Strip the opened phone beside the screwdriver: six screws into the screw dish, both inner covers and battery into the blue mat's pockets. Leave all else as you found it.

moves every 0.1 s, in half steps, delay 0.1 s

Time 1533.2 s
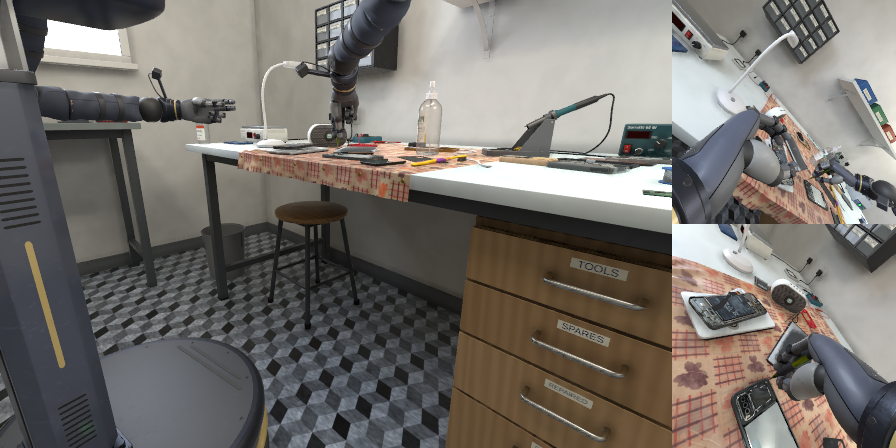C517 R500507500501599515505485599000t511540623i526558625m505551624r490543556l478542551e521445394 L415486528594500467467500406035t515478624i524428625m506428625r490460566l478461559e316483455

R494500501501534498500
R497500501500534500500m501500500e486522510
R497500501500532500500t503506499
R497500501498526499500
Ri497493498
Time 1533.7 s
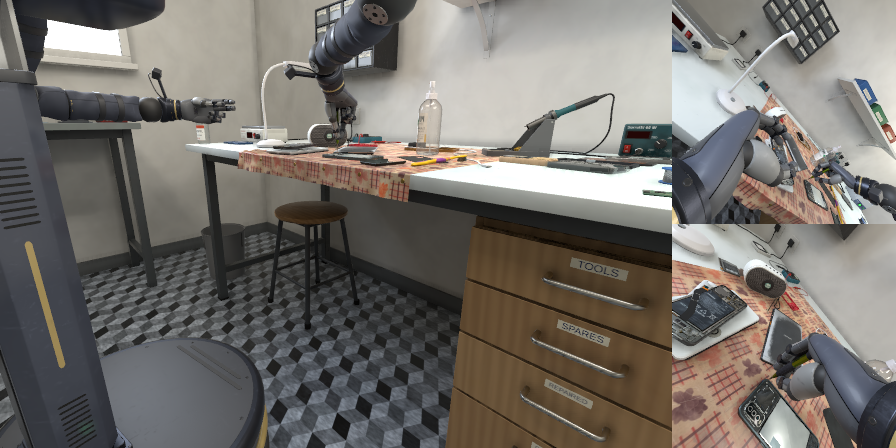C517 R500507500506599514535485592000t512540623i526558625m506551624r490543556l478542551e517452396 L415486528594500467467500406035t515478624i524428625m506428625r490460566l478461559e316483455

R500500500500504500500t502507498
hold
R500500500
hold
hold
Ri498491497
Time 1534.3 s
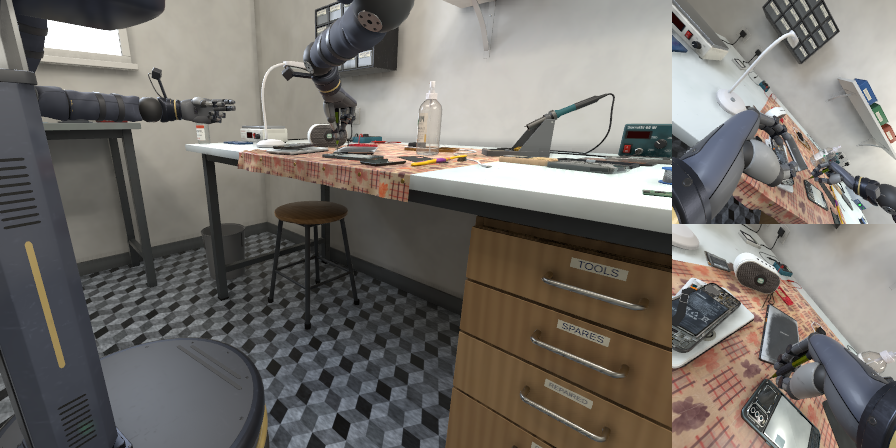C517 R500508500507599513541485590000t512540624i525559626m506552624r490543556l478542551e516454397 L415486528594500467467500406035t515478624i524428625m506428625r490460566l478461559e316483455

hold
Rt502507497
hold
hold
Rm500500499
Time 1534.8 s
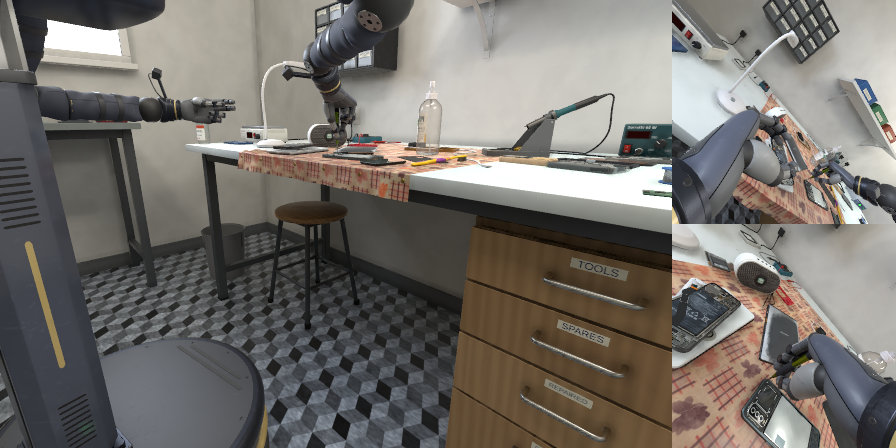C517 R499508500507599513541485590000t512540623i526558626m506551624r490543556l478542551e516454397 L415486528594500467467500406035t515478624i524428625m506428625r490460566l478461559e316483455

hold
Rt503508498i498491497
R498500499500506500500m500499500
R499502497500518500500
R499502497500526500500
R499502497502524501500i497492497m500499500
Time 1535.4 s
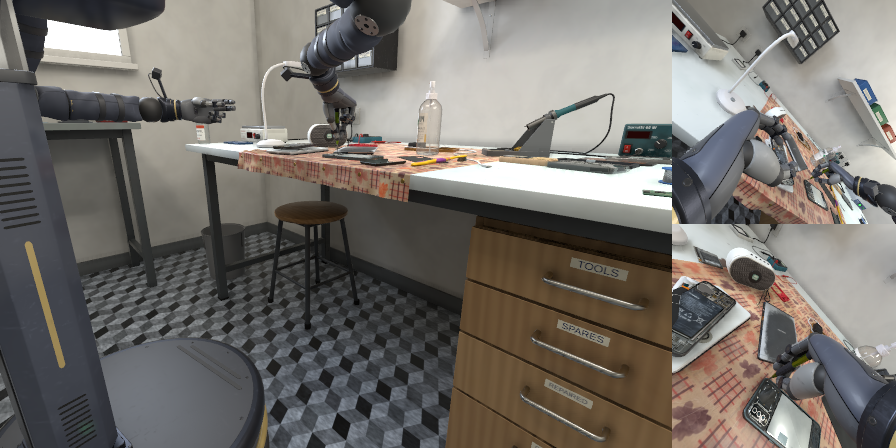C517 R500508500508599512549485586000t512540624i526558626m506552624r490543556l478542551e515455398 L415486528594500467467500406035t515478624i524428625m506428625r490460566l478461559e316483455

R499502497500516500500t503508497
Ri496492497
hold
hold
hold
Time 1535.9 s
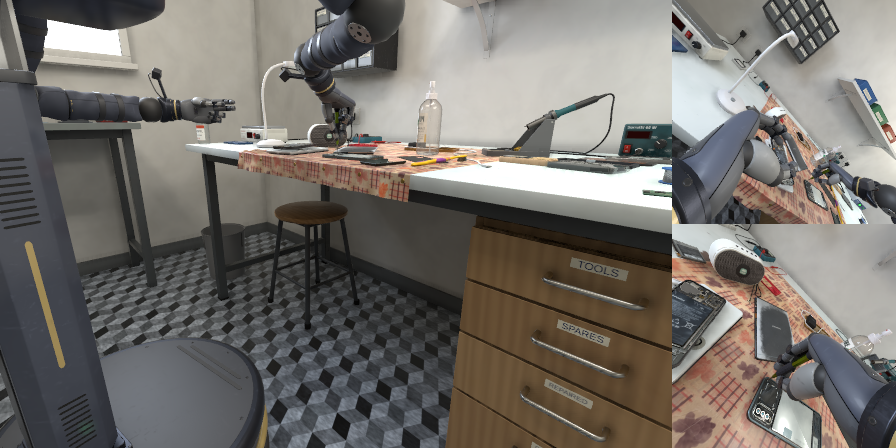C517 R499508500509599512557485581000t512540623i525559626m506551624r490543556l478542551e513457399 L415486528594500467467500406035t515478624i524428625m506428625r490460566l478461559e316483455

Rt503509498
hold
Rt503509497
Ri498490497
hold
Rt503509497i498490496
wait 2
